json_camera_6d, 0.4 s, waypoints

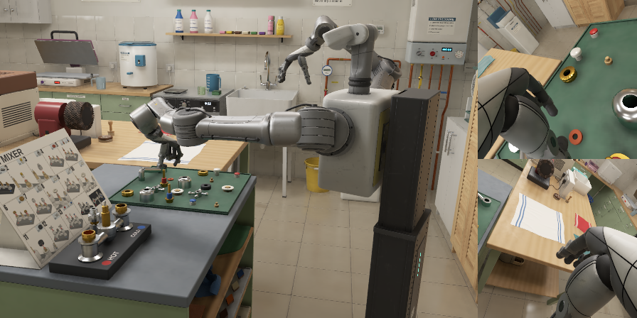R 228 -322 1906, -1 96 28, -86 -16 49, 104, tips 9 -10 133, 25 112 135, 7 113 135, -11 113 131. L -266 30 1797, -2 96 28, -66 20 -72, 19, tips 16 -26 122, 17 -75 124, 7 -47 80, -11 -43 71. Base. Camera 1464, 2 -96 -28
{"right": {"position": [0.228, -0.322, 1.906], "rotation": [-0.518, 0.234, -0.823, -0.855, -0.158, 0.494], "gripper": 0.104, "thumb": [0.009, -0.010, 0.133], "index": [0.025, 0.112, 0.135], "middle": [0.007, 0.113, 0.135], "ring": [-0.011, 0.113, 0.131]}, "left": {"position": [-0.266, 0.030, 1.797], "rotation": [0.750, 0.195, -0.632, -0.661, 0.199, -0.723], "gripper": 0.019, "thumb": [0.016, -0.026, 0.122], "index": [0.017, -0.075, 0.124], "middle": [0.007, -0.047, 0.080], "ring": [-0.011, -0.043, 0.071]}, "base": [0.000, 0.000, 0.000]}

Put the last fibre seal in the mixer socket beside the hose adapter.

{"right": {"position": [0.228, -0.323, 1.907], "rotation": [-0.518, 0.233, -0.823, -0.855, -0.159, 0.493], "gripper": 0.104, "thumb": [0.009, -0.010, 0.133], "index": [0.025, 0.112, 0.135], "middle": [0.007, 0.113, 0.135], "ring": [-0.011, 0.113, 0.131]}, "left": {"position": [-0.268, 0.077, 1.809], "rotation": [0.755, 0.200, -0.624, -0.655, 0.202, -0.728], "gripper": 0.019, "thumb": [0.015, -0.026, 0.122], "index": [0.017, -0.075, 0.124], "middle": [0.007, -0.047, 0.080], "ring": [-0.011, -0.043, 0.071]}, "base": [0.000, 0.000, 0.000]}
